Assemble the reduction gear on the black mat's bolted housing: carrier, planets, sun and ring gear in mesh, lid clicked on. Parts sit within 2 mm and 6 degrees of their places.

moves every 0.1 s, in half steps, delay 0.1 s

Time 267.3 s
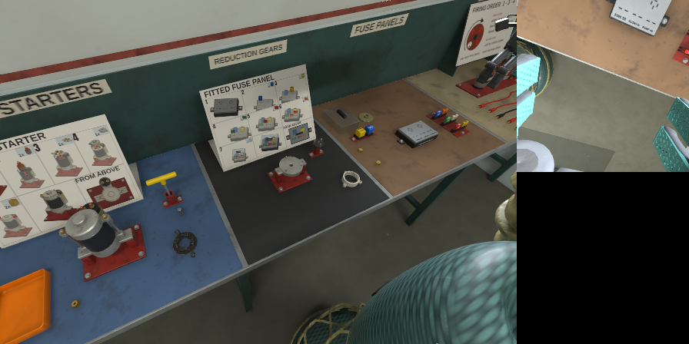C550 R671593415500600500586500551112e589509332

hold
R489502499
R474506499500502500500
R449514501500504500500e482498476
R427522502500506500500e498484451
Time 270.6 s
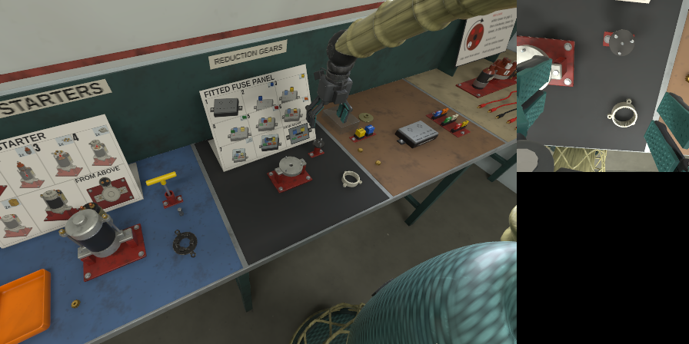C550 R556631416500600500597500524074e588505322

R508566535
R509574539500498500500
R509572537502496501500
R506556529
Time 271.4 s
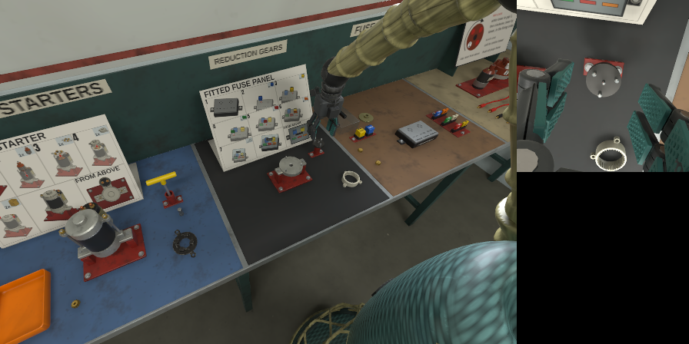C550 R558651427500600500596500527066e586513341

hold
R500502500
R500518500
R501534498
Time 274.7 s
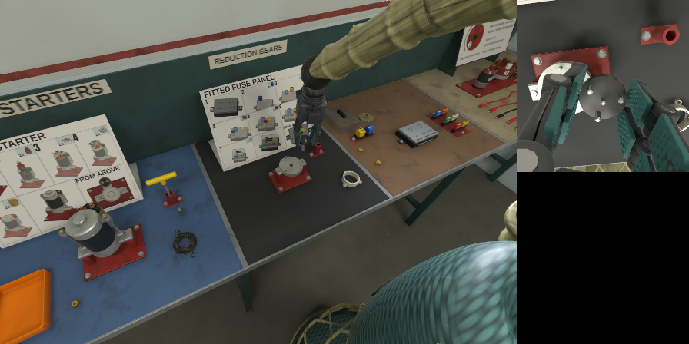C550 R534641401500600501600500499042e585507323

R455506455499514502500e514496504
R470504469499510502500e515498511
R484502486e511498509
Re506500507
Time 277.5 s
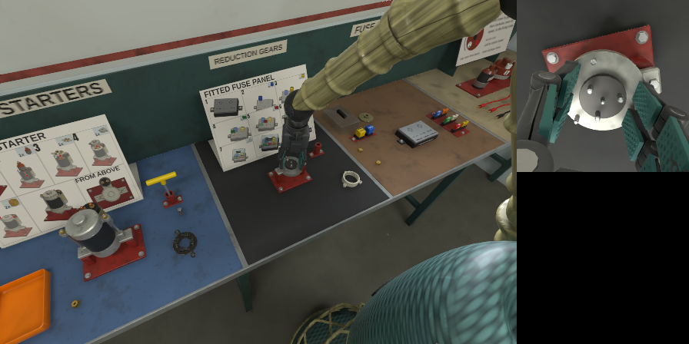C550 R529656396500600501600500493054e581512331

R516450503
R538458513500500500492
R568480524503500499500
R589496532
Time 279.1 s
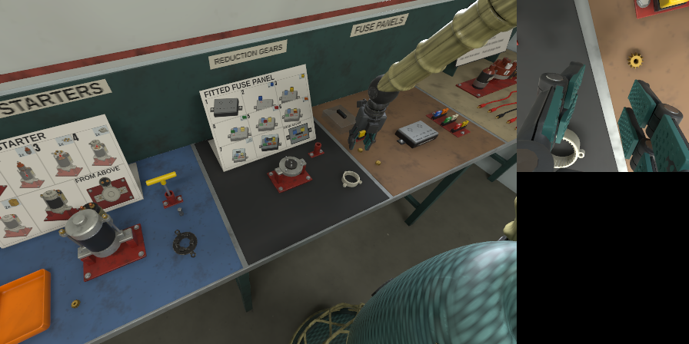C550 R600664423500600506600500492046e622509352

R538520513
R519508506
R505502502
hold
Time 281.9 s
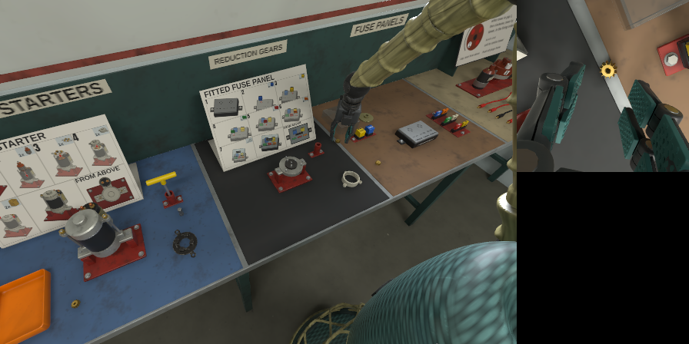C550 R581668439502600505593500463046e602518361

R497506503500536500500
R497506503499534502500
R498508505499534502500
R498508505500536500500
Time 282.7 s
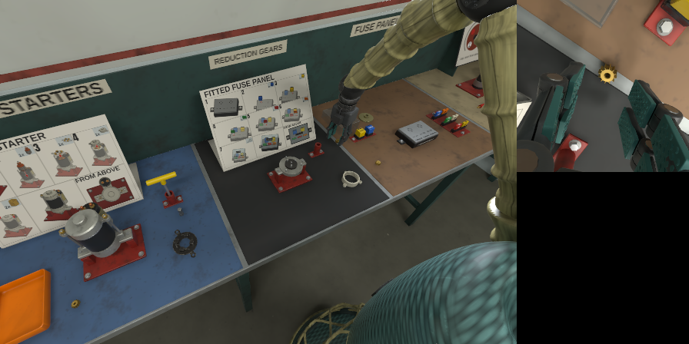C550 R580671441503600503563500422046e588523360

R497506503499530502500
R497510503500520500500
R499518502500512500500
R499522502500506500500
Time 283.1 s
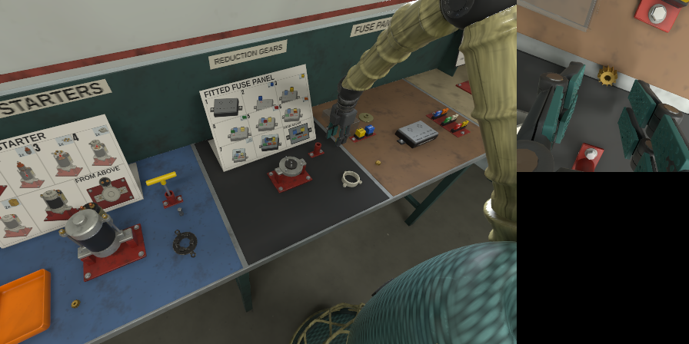C550 R580674442502600502549500413046e585526361

R500522500
R500512500500500500500
R501504498
hold
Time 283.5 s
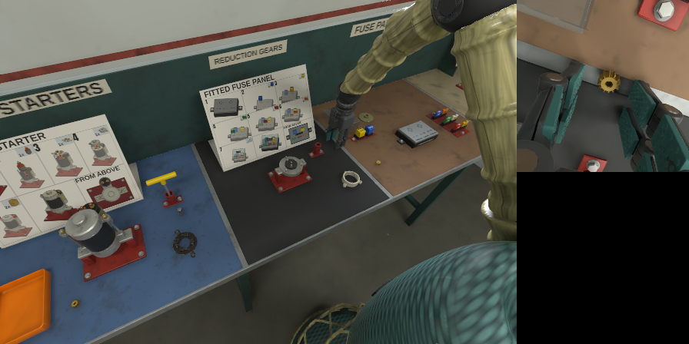C550 R580677442502600502548500412046e584527363

hold
R500500500500500500460
R500500500500500500460
R500500500500500500460
R500500500500500500467
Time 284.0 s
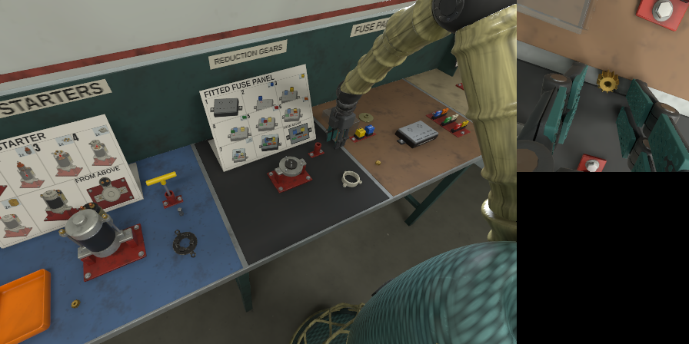C550 R580676442502600501548500412019e584527363

hold
hold
R498498499
R498486499
R495468496500498500500
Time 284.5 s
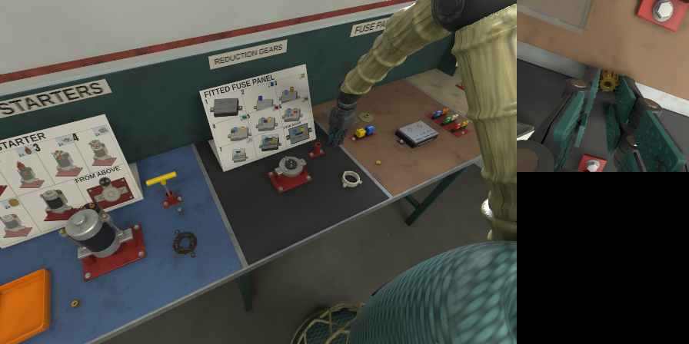C550 R580675442502600501548500413019e584527362

R485454484499492502500
R471450471498484504500
R456452458498476504500
R444454446496468505500e518464456
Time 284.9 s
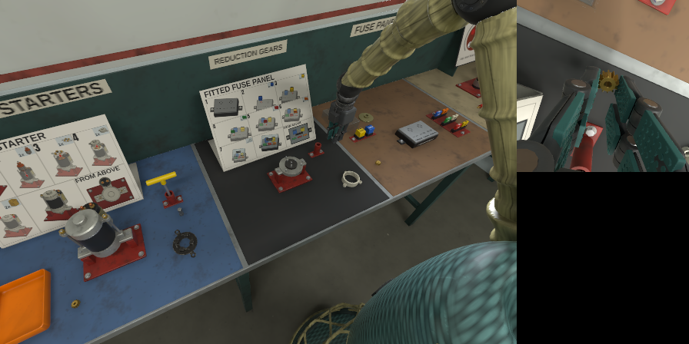C550 R572664434500600501560501420019e586520354

R435454440496466505500e524464456
R435456440493466506500e524468458
R436460438493466506500e517472462
R434462437493464506500
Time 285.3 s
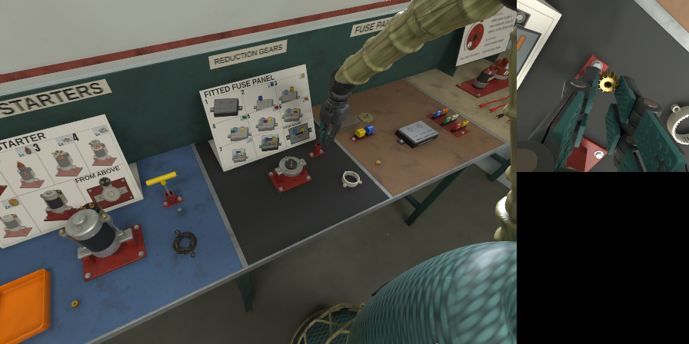C550 R559655420497600496579500439019e591513344

R434462437493464506500
R434466437491466505500
R431474435492466503500
R431480435492464503500
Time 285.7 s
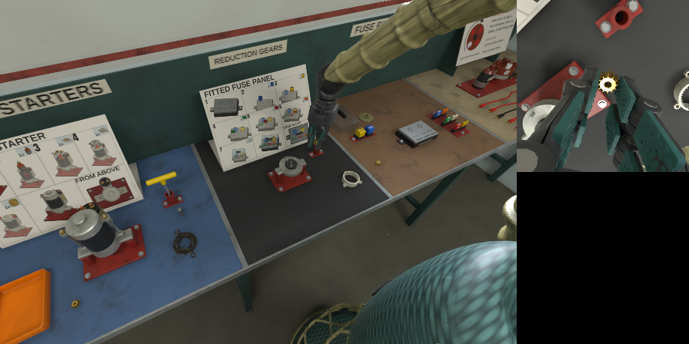C550 R547649408497600491591500459019e592509337

R431488433492464503500
R435494435492466503500
R442502445494472504500
R449506453494476504500
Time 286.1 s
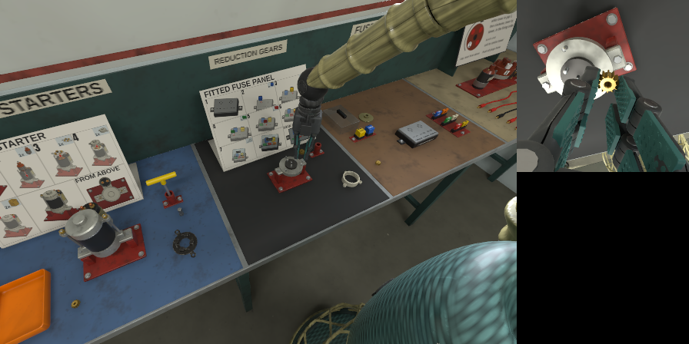C550 R532648392498599486599500485019e591508334

R465506466495482502500
R480504482497490501500
R489502491497496501500
hold
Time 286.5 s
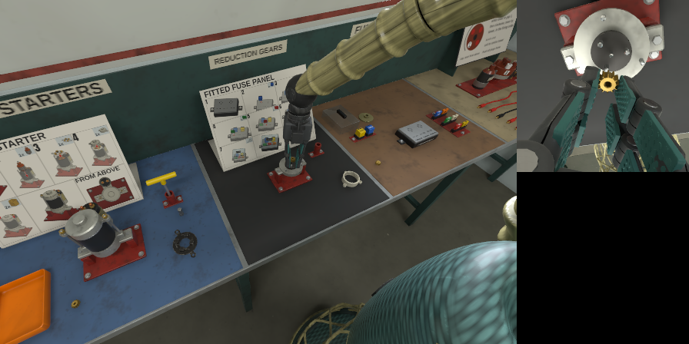C550 R528648388499599483600500492019e590509335

hold
hold
R500510500
R501520503
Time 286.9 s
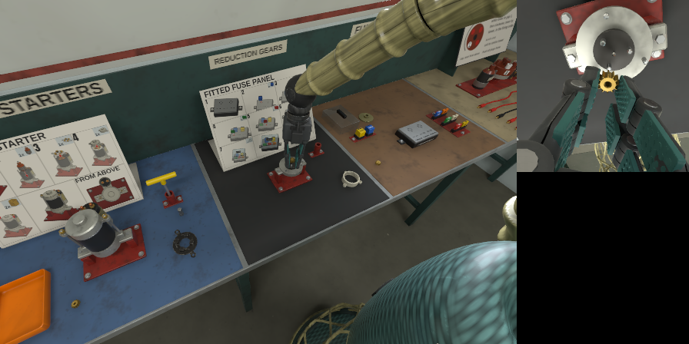C550 R528649388499599483600500492019e589509336

R501522503500498500500
R500518500
R501514498
R500512500
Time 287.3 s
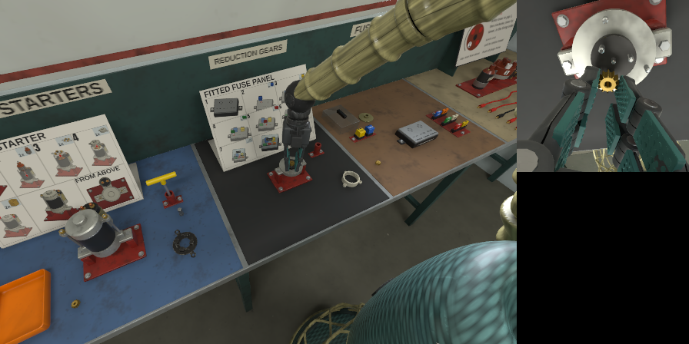C550 R528654388499599483600500493019e588511338

R500514500
R500512500
R500506500
hold
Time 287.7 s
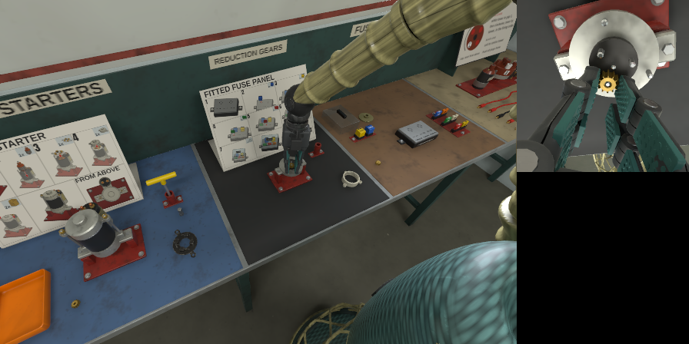C550 R528656389499599483600500493019e587512340

hold
R500500500500500500510
R500500500500500500507
hold
hold
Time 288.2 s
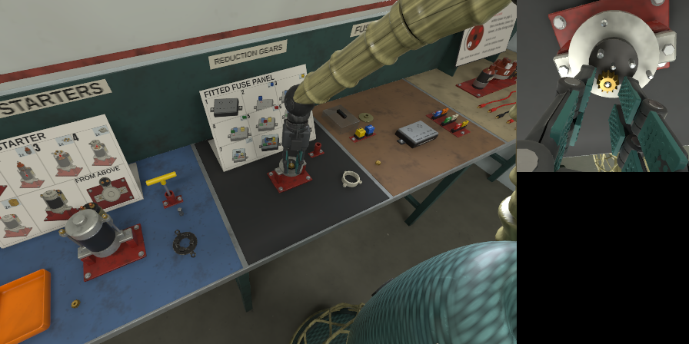C550 R528656389499599483600500493026e587512340

R498492499
R500476500
R513466501503502499520
R531464505504506500500
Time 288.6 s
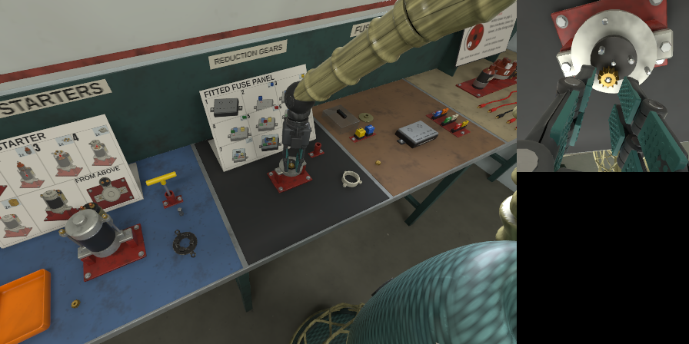C550 R529652389499599484600500492029e589510337

R556476512507510499500
R581494520510512498500
R593506523510514498500
R599510523512516497500
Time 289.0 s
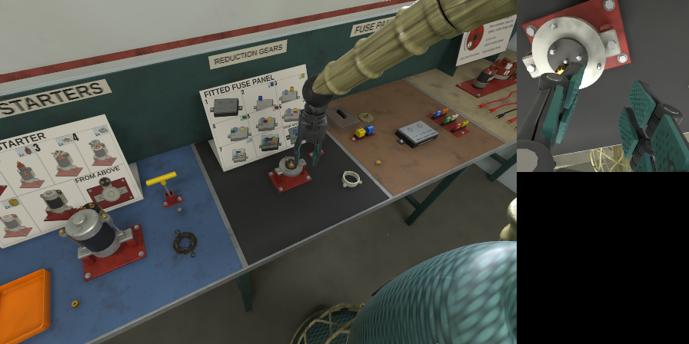C550 R545649393498599490599500483046e596506332

R599510523512516497500
R599508523511516496500
R599508523511516494500
R599510523511516494500
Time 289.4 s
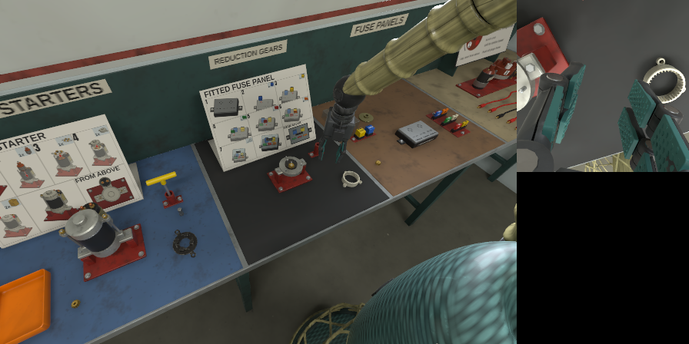C550 R566652399499600499596501471046e602503330

R599510523511518494500
R601510524512518492500
R599512523512516492500
R597518523512516492500
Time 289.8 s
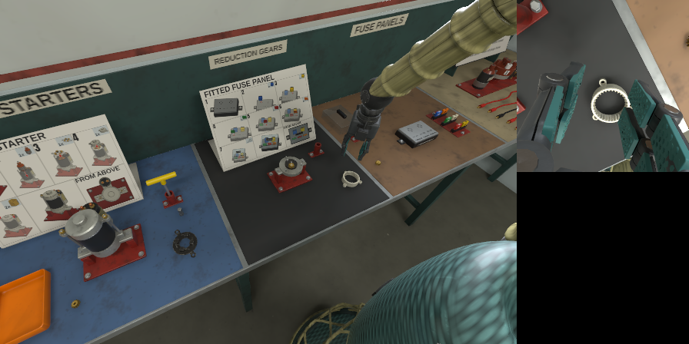C550 R590654406503600508591501458046e606502329

R595524524512516492500
R595532524510516492500
R585534521510516492500
R574534516510514493500
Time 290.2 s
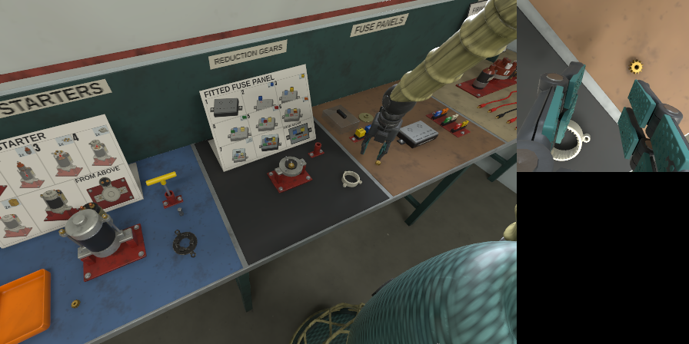C550 R610661411509599515585500447046e606504335

R554526512507510494500
R536518508504506495500
R520512505502504495500
hold
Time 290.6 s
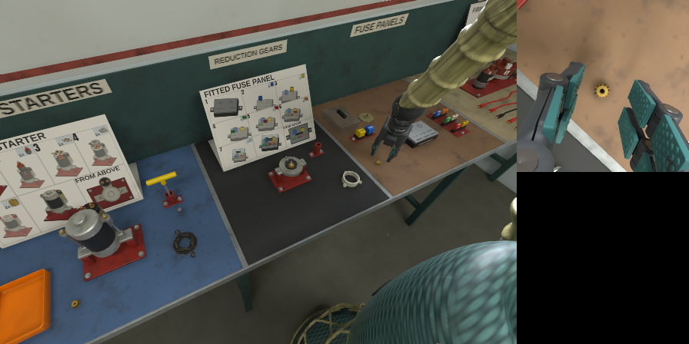C550 R617665413512598517583500444046e604506340

hold
hold
hold
R501512503500502500500
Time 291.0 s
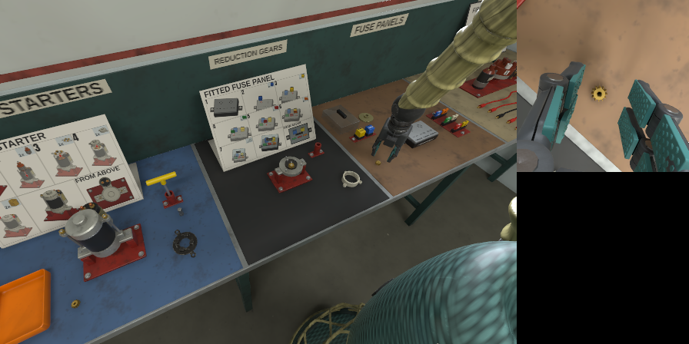C550 R617665413512598517583500444046e603506340

R503526503500504500500
R505540504500506500500
R506542505502506501500
R505534504
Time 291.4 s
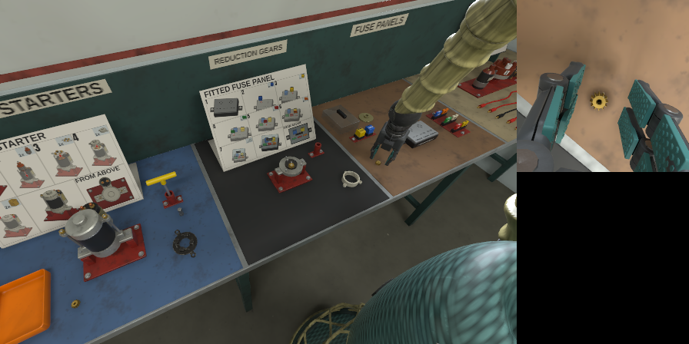C550 R618673414513598517580500440046e602510348

R503522503
R500510500
R500502500
hold
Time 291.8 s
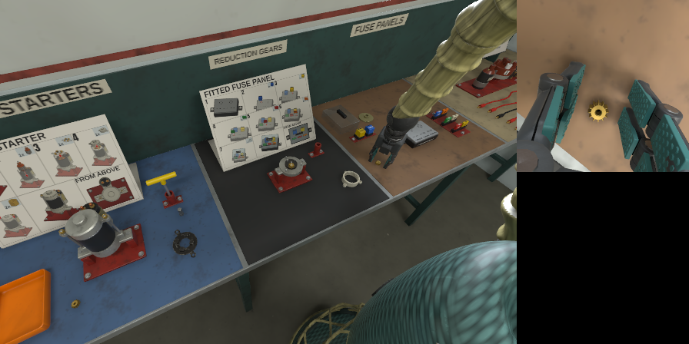C550 R618675415513598517580500440046e602512351

hold
R500502500500500500460
R500502500500500500460
R500500500500500500490
R500502500500500500467
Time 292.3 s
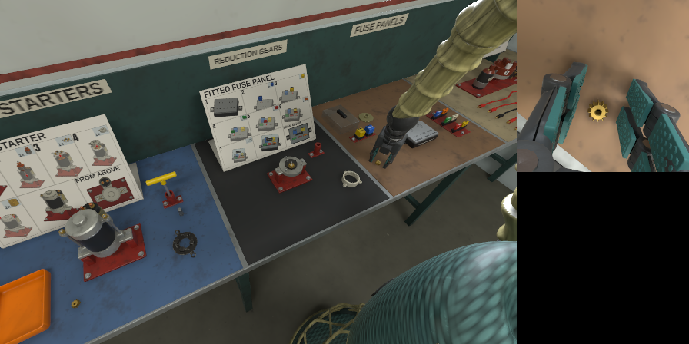C550 R618675415512598517580500440036e602512351

hold
hold
hold
hold
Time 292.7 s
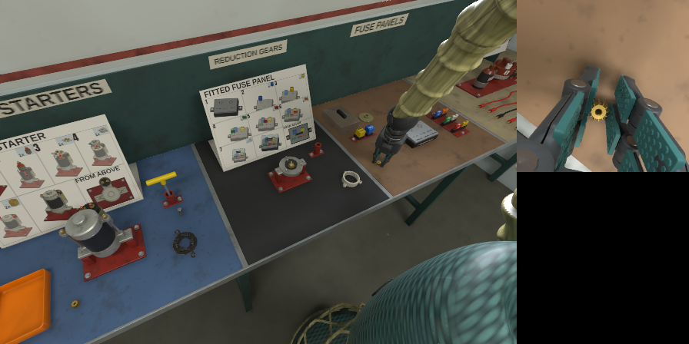C550 R618675414513598516580500440019e602512351

Re512500503
Re523498506
Re530496507
Re532496508
